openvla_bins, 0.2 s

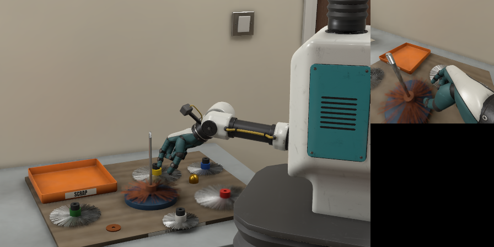R -57 123 1697, -45 89 -1, -53 -25 81, 28, tips 15 17 125, 15 76 126, 6 43 74, -10 41 65, -22 39 59. Base. Camera 1468, 0 -96 -29

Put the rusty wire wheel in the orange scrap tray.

115 138 108 129 125 127 73 128 128 128 128 128 128 128 128 128 128 127 129 128 128 128 128 128 128
